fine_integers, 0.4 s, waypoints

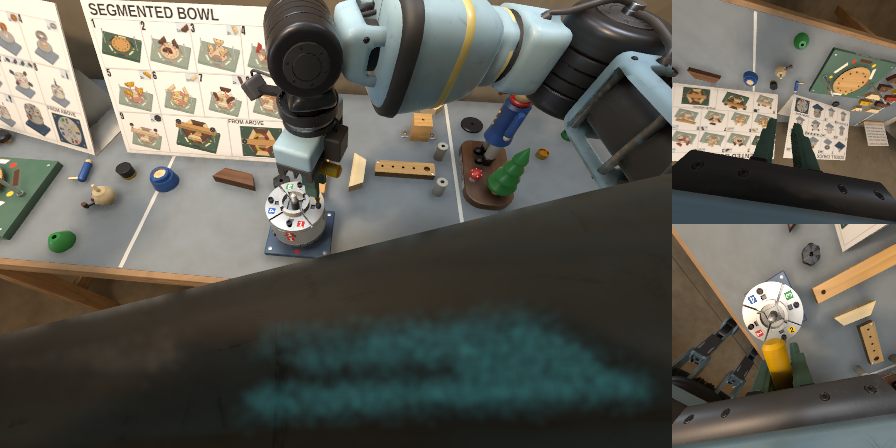R 393 -61 176, -1 0 -100, 81 -58 0, 18. L 467 380 315, 58 -1 -82, 30 94 19, 21. Base. Head -15 60. Camera 109 -17 541, 48 -13 -87, -26 -97 0
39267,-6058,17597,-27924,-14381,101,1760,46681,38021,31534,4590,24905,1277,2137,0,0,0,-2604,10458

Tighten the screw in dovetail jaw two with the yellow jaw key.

39278,-6083,17490,-31353,-2288,0,0,46701,38031,31498,4590,24907,1275,2137,-9,0,4,-2602,10458
